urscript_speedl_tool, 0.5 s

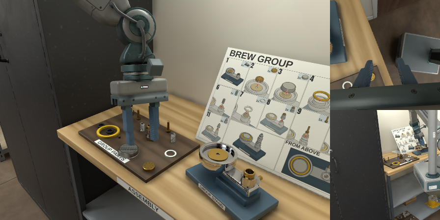R -48 310 483, 5 94 -33, -86 -13 -50, 46. Camera 468, 0 45 89, 100 0 0

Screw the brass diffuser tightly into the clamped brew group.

speedl(in_tool([-0.141, -0.099, 0.096, 0.29, -0.46, -0.59]), a=5)
rq_move(149)
